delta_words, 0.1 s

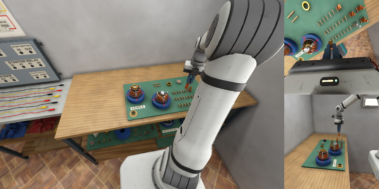R 285 472 530, 0 100 0, 95 0 -32, 6. Base. Camera 680, 0 74 67, 100 0 0

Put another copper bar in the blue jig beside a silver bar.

R left 50 up 8 away 10 ccw 19 close 6 B500500500
